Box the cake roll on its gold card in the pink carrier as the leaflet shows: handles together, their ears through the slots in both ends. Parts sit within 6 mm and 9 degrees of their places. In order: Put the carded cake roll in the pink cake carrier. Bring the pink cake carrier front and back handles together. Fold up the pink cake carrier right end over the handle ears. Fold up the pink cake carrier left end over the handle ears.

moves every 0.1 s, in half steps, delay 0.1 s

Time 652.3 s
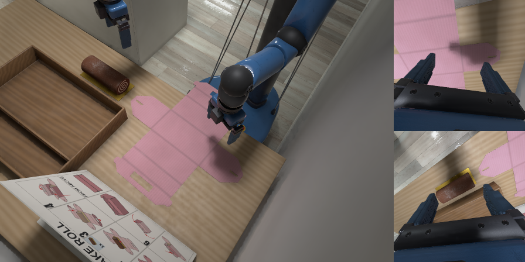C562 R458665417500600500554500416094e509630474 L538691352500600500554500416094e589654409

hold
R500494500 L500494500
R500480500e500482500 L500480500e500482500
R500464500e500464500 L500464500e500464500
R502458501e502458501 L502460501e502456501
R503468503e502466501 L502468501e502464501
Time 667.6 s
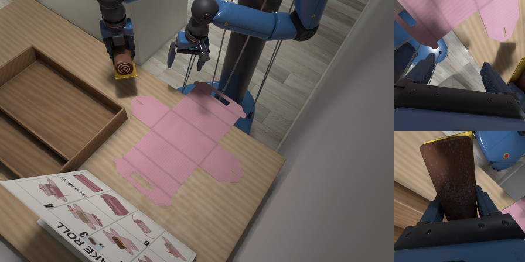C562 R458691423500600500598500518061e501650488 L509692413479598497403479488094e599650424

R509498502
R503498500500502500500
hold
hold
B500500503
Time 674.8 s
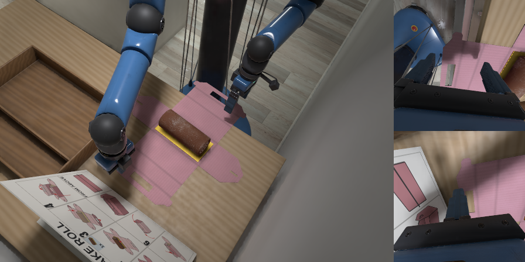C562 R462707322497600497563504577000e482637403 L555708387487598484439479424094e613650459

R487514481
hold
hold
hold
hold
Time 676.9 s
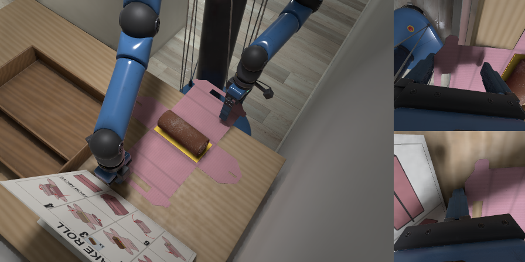C562 R461718320496600494554507584000e480632397 L552712383487598484438479424094e609651455

R506498508501500496500 L494474492505500497500
R506492505495500485500 L492478491507500495500
R506488505486500474500 L491482492507500495500
R506480508481500467500 L489484491505500497500
R508474509482502469500 L489484491505500497500
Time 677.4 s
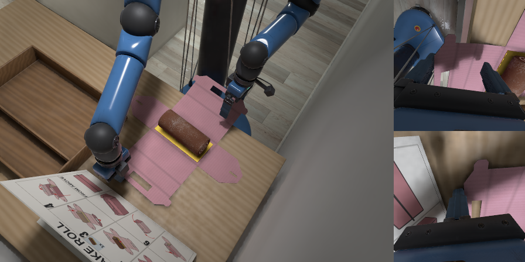C562 R461716320505599488555507583000e478635401 L551706382491599490437487424094e606652450

R508468512487512478500 L491482489507500495500
R508462515495524490500 L489478488504500495500
R511454518503528500500 L488476487501498498500
R516444522509526505500 L486472485
R525434530518516513500 L485466481
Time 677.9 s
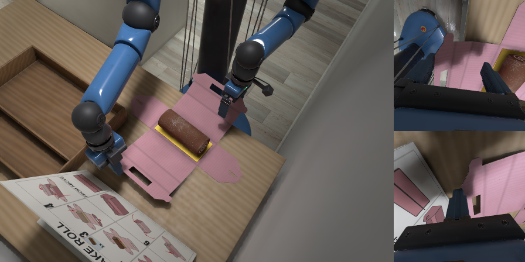C562 R462706323516596476568507573000e479642412 L549700379496600495436493423094e601652444

R535430542523504520500 L480462477
R545430552524498521500 L477462472500500500500
R545444552523494520500 L478466473
R514490512515490510500 L494488492497500503500
R480538469506486502500 L509512514492500506500
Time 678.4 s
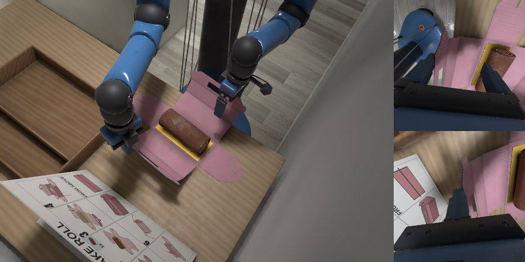C562 R471689333497600493570507571000e486644415 L544691373496600495437494423094e595652437

R464566453503488500500 L520532526491500508500
R466572454501490498500 L525544530489500509500
R471550461497494497500 L525552530489500509500
R475520470494498495500 L523554528491500508500
R488490492495500485500 L520550523493500505500
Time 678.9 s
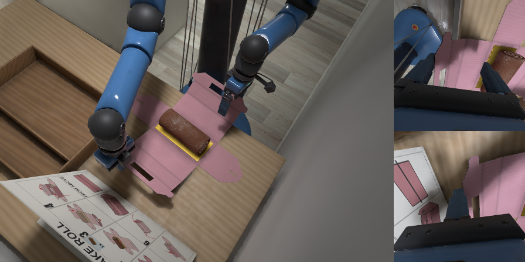C562 R463703323498600495563505578000e482638404 L549700379489599487437483424094e605652449

R500472516496500478540 L515544519
R512474529500500482540 L508532512
R522486535508498488540 L503520505
R529504536513498488540 L502510501
R529516534516498488540
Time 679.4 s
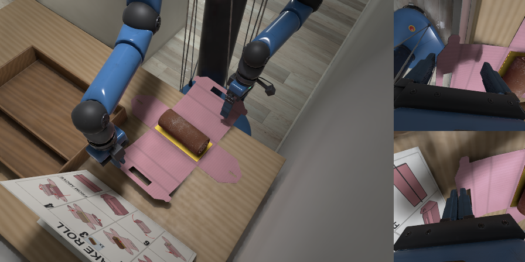C562 R464699327512599495563496578013e479639407 L552710384487598484438479425094e610651455

R517512520512498492540
R506504505504498495540
R500500500500500500537
hold
R499498502500500500500
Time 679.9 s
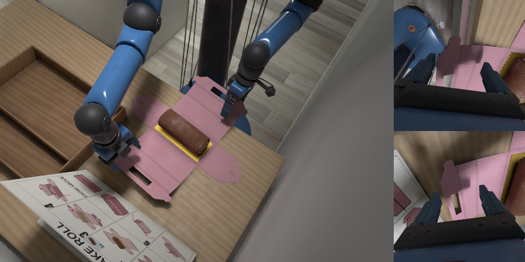C562 R468701331518598503561487578085e479639407 L553711383487598484438480425094e610651455

R500502503
R499518504
R499536510500502500500
R501544511
R504544511500502500500 L498500499
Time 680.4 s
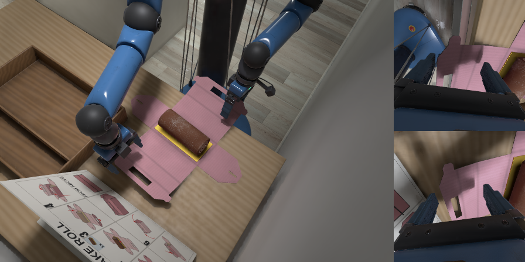C562 R468705333518598503562486577094e479639408 L553711383487598484438480425094e610651455

R505538510 L495508496
R508528509 L494512492499502502500
R512500513 L488492484
R517470520 L483466477502500501500
R523450528497500503500 L478448473505500497500
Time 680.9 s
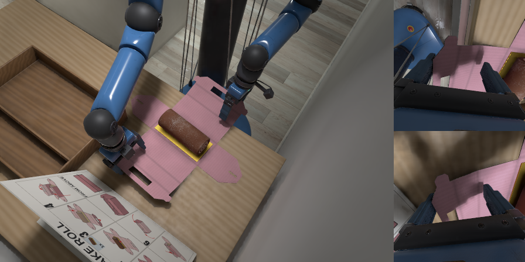C562 R469712335518598502563487577094e480641410 L551711382487598484437479425094e609651454

R528438532496500505500 L477442472509500492500
R534434540493500505500 L471438464512500489500
R541438547492500506500 L461438453512500489500
R546446554492500506500 L454442446509500492500
R548452558492500506500 L452448442505500494500
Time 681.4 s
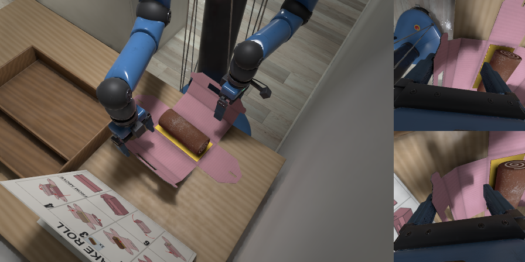C562 R477696344513599496564495577094e486648424 L544696373493600493436490424094e597652439

R549460559496500505500 L452456442503500497500
R549466559 L454464446
R540478548 L463478457
R526490534 L474492469
R515496519 L486500482
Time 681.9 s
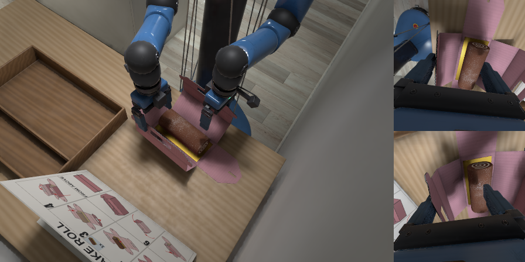C562 R489686359509599491564501577094e491651440 L532685359496600496435495424094e582648421

hold
hold
R500502500501500498460 L500500500500498500460
R500502500501500498460 L500500500500500500460
R502502501501500498460 L498500499499500502460
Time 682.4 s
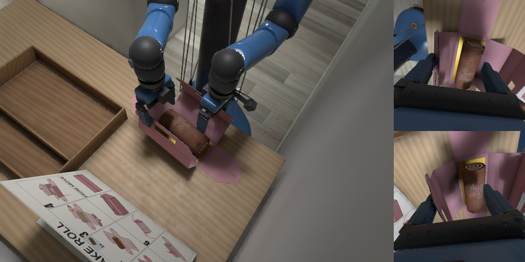C562 R491685361509599492564501577094e492652442 L530685357497600496436495423094e581647419

L498500499499500502460
R500500500500500500460 L500500500500500500460
R500500500500500500460 L500500500500500500460
R500502500501500498460 L501500498500500500460
R500502500501500498460 L501500498500500500466
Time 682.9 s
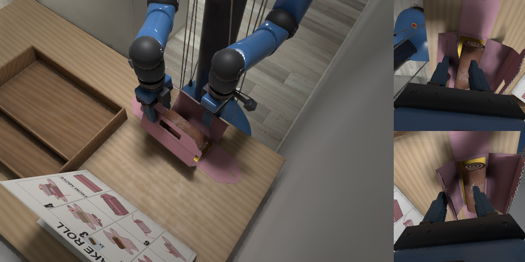C562 R491685361509599492564501577051e492652442 L530685357496600496436495424034e581647419

R500500500500500500463
hold
L498504499
hold
hold
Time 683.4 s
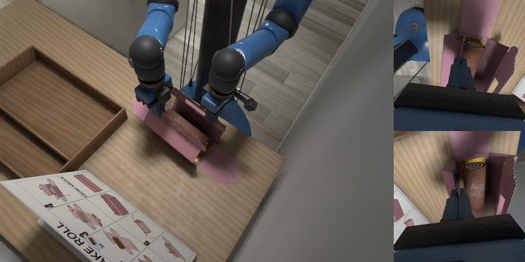C562 R491685361509599491564501576005e492652442 L531685357496600497435495424001e581647419

hold
R502510504501500498500 L498506496493500505500
R505516507501502498500 L495508493489500509500
R509524514 L494514489481500515500
R514532518 L491520486474500520500
R514536518 L491520486473500522500
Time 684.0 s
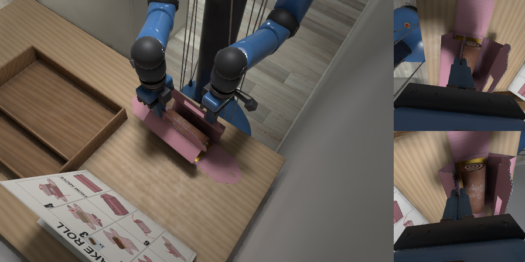C562 R492687362509599491565501576005e492652444 L529686356490599489435486425001e583648422

R512534516 L494516489479500518500
R509528514 L497506495495500503500
R508520509 L498494496512500489500
L500488497521500482500
L500486500525500477500
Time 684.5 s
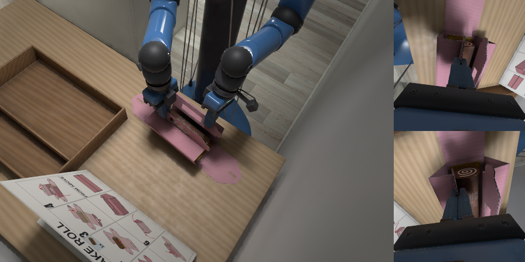C562 R495694365509599491565501576005e492652449 L528688354483597481437474427001e586650426

R499504502 L502488501524500479500
L503490503521500482540
L503494503512500489540
L502498501504500495540
L501500498500500500540
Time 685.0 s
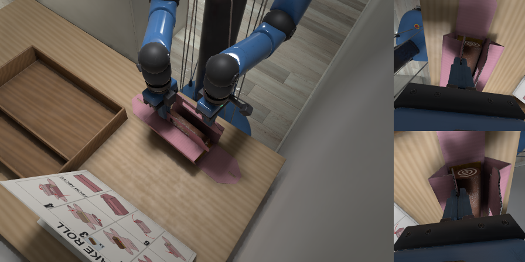C562 R495694365509599491565501576005e492652449 L528685354499600500434499425001e577645415

L501500498500500500540
L500500500500500500540
L497500500500500500533
hold
hold
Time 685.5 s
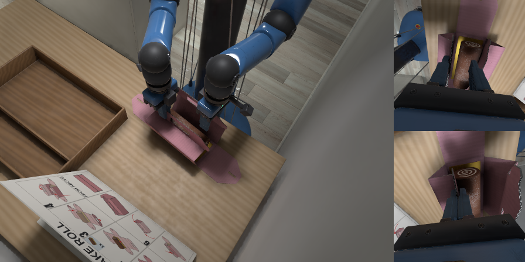C562 R495694365509599491565501576005e492652449 L529685354499600500434500425048e577645415

hold
hold
L495500496
L489500488
L477498472
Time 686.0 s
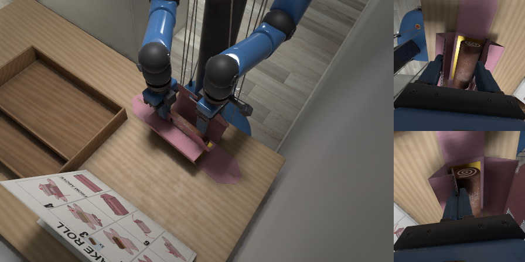C562 R495694365509599491565501576005e492652449 L528685354499600500434500425066e576644414

L468500461
R500500503 L474502472
R499494502 L488506489
R499480502 L500508500
R499468502 L505508504
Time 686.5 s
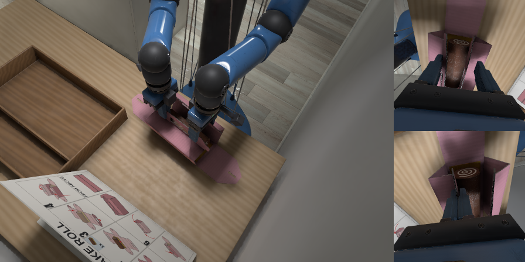C562 R495694365509599491565501576005e492652449 L522686347500600501434500425066e572641408

R498466499 L502508504
R495472496501500498519 L500506503
R497484497
R498494499 L500502500
L500502500
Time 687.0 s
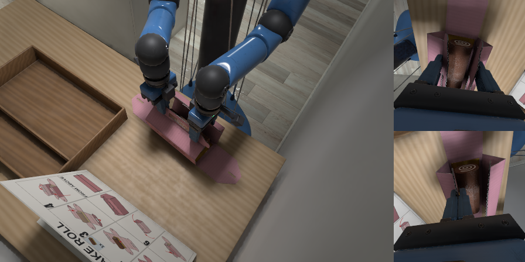C562 R494686365509599492565500576005e492652446 L523687348500600500434500425066e573641409

hold
hold
hold
hold
hold
R479496518 L500504500
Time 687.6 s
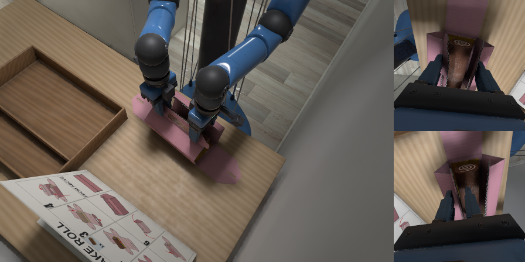C562 R494686365510599492565500576024e492652446 L523688348499600500434500425066e573641409

R456494538 L500508500
R438492555 L500510500
R429492563502504501476 L502508501498500499490
R438496555503524500500 L502510501498500499490
R453504541505546497500 L500510500500500500490
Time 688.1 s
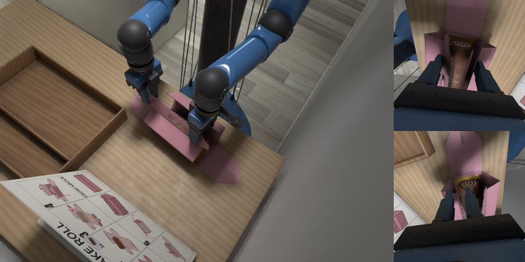C562 R482685376510599492566500575024e493652454 L523689348500600500434500425066e573642410

R461512535505554497500 L500512500
R464518532505556497500 L500510500
R468522528506556500500 L500510500500500500490
R475524523507556504500 L500510500500500500490
R479526518509556505500 L500510500500500500490
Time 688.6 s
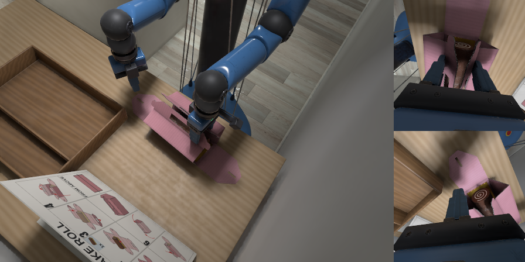C562 R471688386509599492593495535000e496652461 L523692348500600500434500425056e573642410

R480528520509556505500 L500510500
R479530521506556505500 L500510500
R479532521506556505500 L500510500500500500490
R480534520506556505500 L502510501500500500490
R480534520506554505500 L502510501500500500490
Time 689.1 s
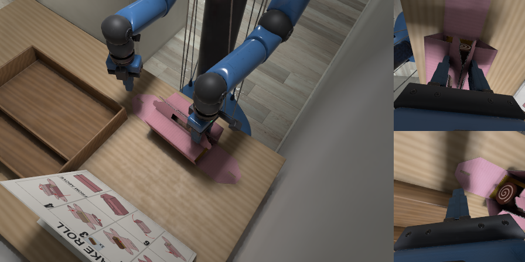C562 R465696391501600496598498482000e498651464 L523694348500600500434500425037e573642410

R480532520506554505500 L502510501500500500490
R481528518506550505500 L500508500500500500490
R487522515506538502500
R491516511503526503500 L500504500500500500490
R495508503502514501500 L502504501500500500490
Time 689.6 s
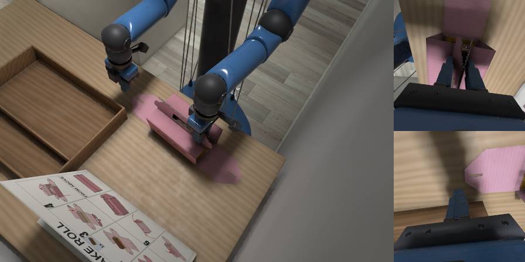C562 R460705396497600503579504439000e499651465 L523695348500600499434499425028e573642410

L502504501500500500490
L502504501503500500490
L500504500503500500491
R500500500 L500504500500500500491
L502504501500498500491
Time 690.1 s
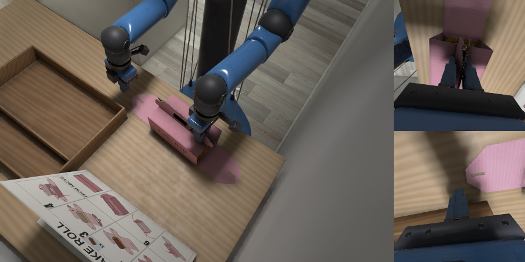C562 R459706397496600503575505435000e499651465 L523695348499600500434500425018e573642410

L502504501500498500492
L502504501500500500495
L502504501500500500495
L500504500501500498495
hold
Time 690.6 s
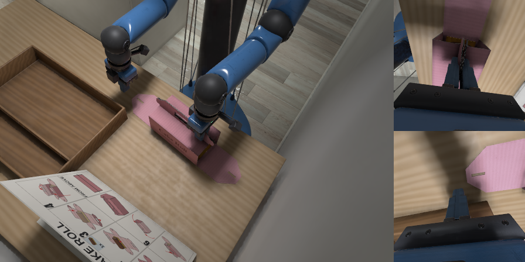C562 R459706397496600503576505435000e499651465 L523695348499600500434499424009e573642410

L502504501500500500500
hold
hold
hold
R500518500 L500506500
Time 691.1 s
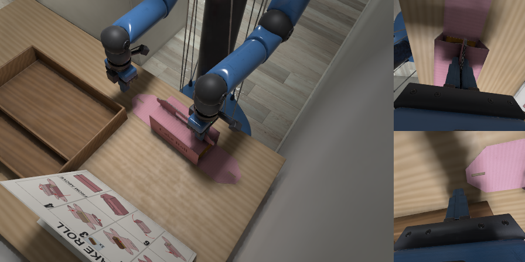C562 R459706397496600503576505435000e499651465 L523695348499600500434499425007e573642410

R499538502
R499544502499500502500 L502508501
R498542499
R498536499
R501528498
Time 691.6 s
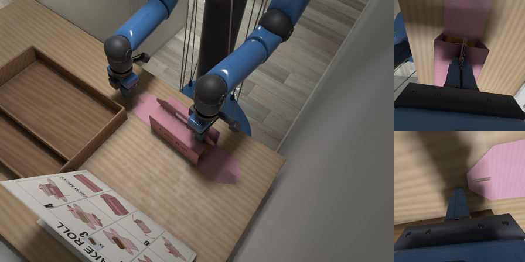C562 R459716397496600503576505435000e500651465 L523695348499600500434499425007e573642410

R505518497
R505506494
R511504491
R515504486
R515504486
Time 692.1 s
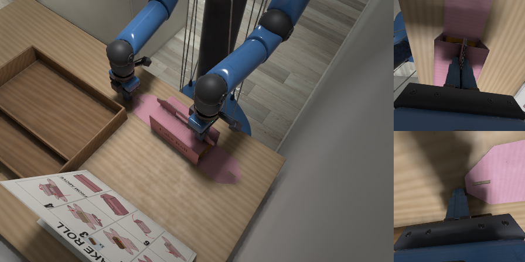C562 R460718396495600503576506435000e499651465 L523695348499600500434499425007e573642410

R513504488
R509500492
R509496492
R507488492 L499506502
R507480492
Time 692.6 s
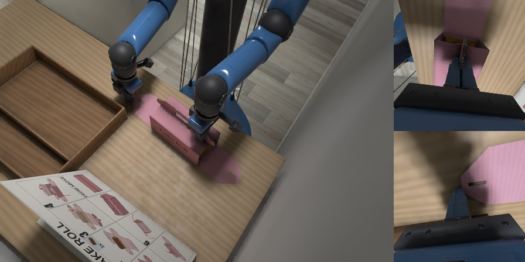C562 R461718395495600504576506435000e498651465 L523695348499600500434499424007e574642410

R509470492
R511460491
R516450488
R520444483
R528440477
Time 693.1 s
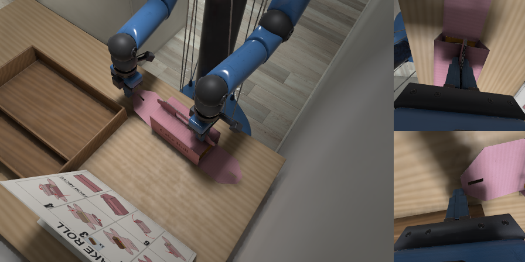C562 R463707393495600504576506435000e498651465 L524695347499600500435499424007e574642410

R535442469
R540450466
R544460462
R550472458
R552482455
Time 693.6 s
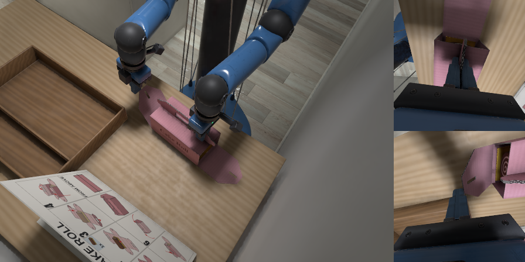C562 R472692386495600503576506435000e494652460 L524695348499600499435499424007e574642410

R541486462
R532492472
R523498480
R519500485
R515500486
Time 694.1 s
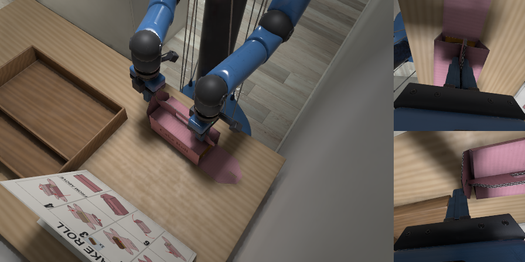C562 R482690377496600503576505435000e492652453 L523695348499600500435499424007e574642410

R515500486
R516500485
R517500483
R519500482
R520500480
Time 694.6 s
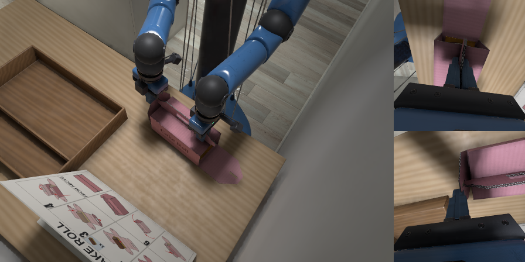C562 R484690376495600504576507435000e492652451 L524695347499600500435499424007e574642410

hold
hold
hold
hold
R505500494
R496498502
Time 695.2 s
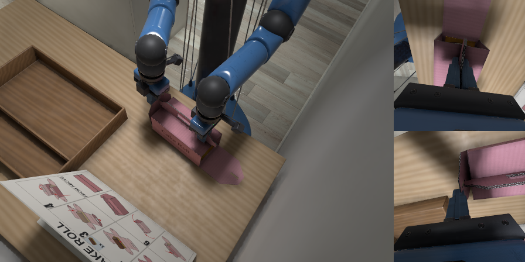C562 R484690376495600505576507435000e492652450 L525695347499600500435499424007e574642410

R490498505 L489504512
R489498506
R492498506
hold
L499504504
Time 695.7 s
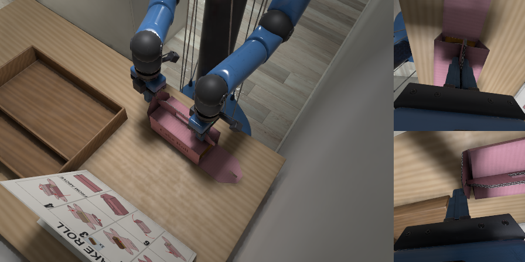C562 R482690377496600503576505435000e492652452 L523695348499600500435499424007e574642410

hold
hold
L502504504
hold
L502504504
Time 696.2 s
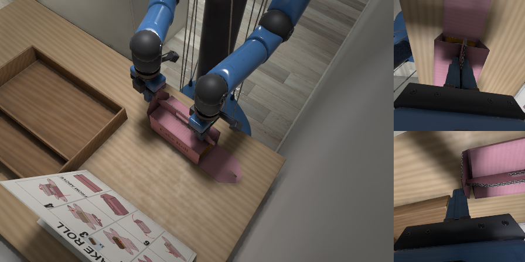C562 R482690377496600503576505435000e492652452 L524695348499600500435499424007e574642411

hold
hold
hold
R503502497
R505502494
R511500491
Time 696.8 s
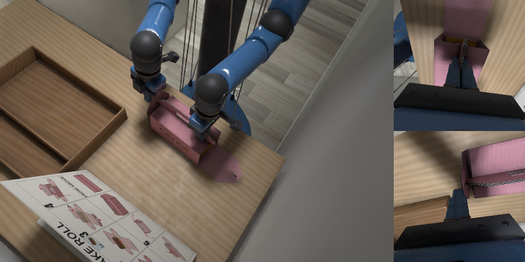C562 R482690377496600503576505435000e492652452 L524695349499600500435499424007e574642411

R512500489
R512500489
R511500491
R509500492
R507500492
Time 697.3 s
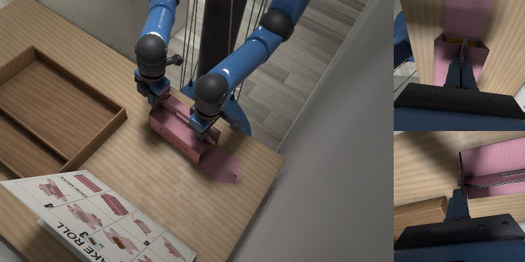C562 R486690374496600503576505435000e492652450 L524695349499600500435499424007e574642411

R504500495
R503500497500500500500
hold
hold
R495500503498500499500 L499502502
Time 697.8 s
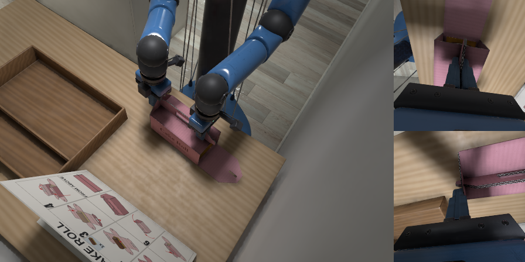C562 R486690374495600503576506435000e492652449 L524695349499600500435499424007e574642411

R489500509497500497500 L499500502500500500511
R489500509
hold
hold
R500504500 L503496497500500500512
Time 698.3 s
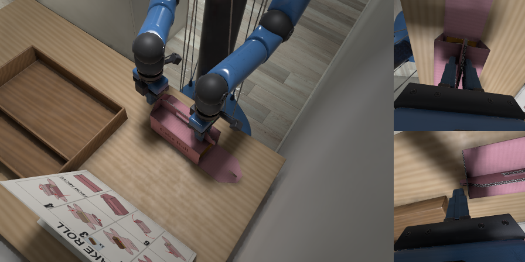C562 R484690375497600502576504435000e492652451 L524696349500600500435499424018e574643411

R500520500500500497500 L520490483
R500538500498500496500 L542486465
R503546500495500496500 L563492443
R503542500 L575502433500496500470
R501532498498500499500 L567510445500476500500
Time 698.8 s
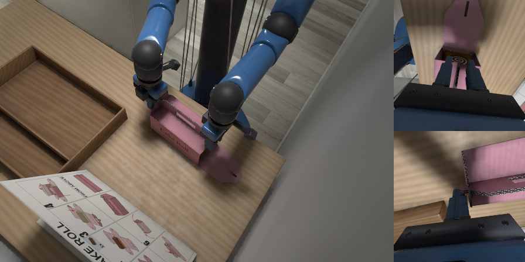C562 R484699375499600500576501435000e492652453 L534694339499600500435499424030e576642408

R503522497 L551514463498454499500
R501512498 L542516473498440499500
L537516479497434500500
L533516481496432499500
L534518482497432497500
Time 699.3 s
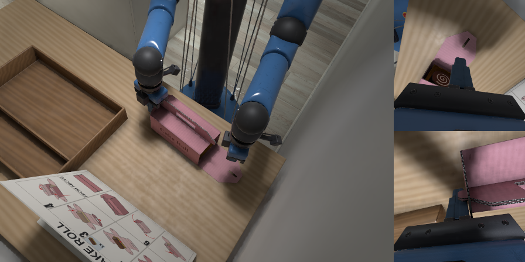C562 R485703375500600500576500435000e493652454 L547698330500600498479498402000e581641403

L536518481498432499500
L536516481497432500500
L536516481497432500500
L534518482497432500500
L531516482497436500500
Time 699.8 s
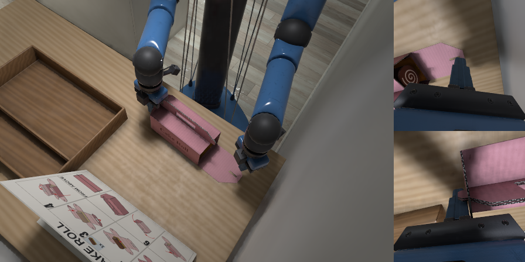C562 R485703375500600500576500435000e493652454 L557703325502600497543497410000e584641401

L529514485498442499500
L523510489498456499500
L515506492498472499500
L507502495500486500500
hold
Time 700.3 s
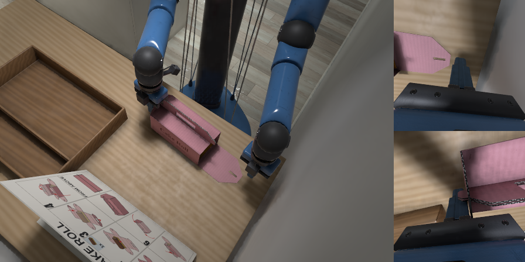C562 R485703375500600500576500435000e493652454 L563706321504600497576495435000e585640399

L500500500
hold
L500502500
L500518500
L499536502498500499500
L499544502498502499500
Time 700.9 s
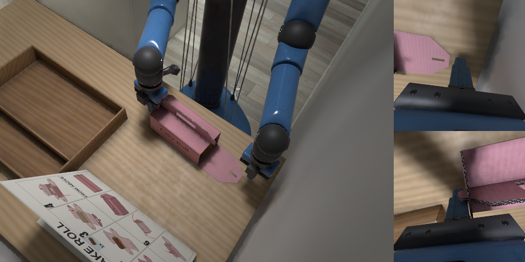C562 R485703375500600500576500435000e493652454 L563709321504600497576495435000e585639398

L499542502
L499536502
L499528502
L496516502
L493504505
